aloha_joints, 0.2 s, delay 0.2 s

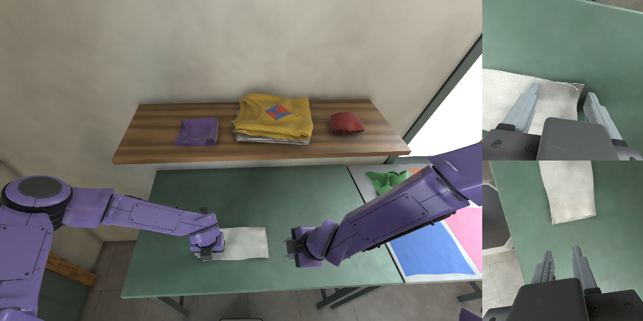R joints 128 27 19 139 -139 -29 49, 352 -143 111, 25 25 -94, 96 3 27, 28. L joints 84 31 56 111 48 68 71, 376 103 15, 3 1 -100, -2 100 1, 68. Torso joints 840. Base. Head 0 48. Camera 129 0 754, 67 0 -74, 0 -100 0
[1.467, 0.543, 0.970, 1.931, 0.844, 1.194, 1.237, 0.72, 2.231, 0.466, 0.325, 2.423, -2.422, -0.512, 0.848, 0.30, 0.840, 0.000, 0.000, 0.000, 0.000, 0.837]

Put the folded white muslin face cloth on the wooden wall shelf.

[1.512, 0.561, 0.983, 1.958, 0.880, 1.221, 1.207, 0.62, 2.231, 0.466, 0.325, 2.423, -2.422, -0.512, 0.847, 0.30, 0.840, 0.000, 0.000, 0.000, 0.000, 0.836]
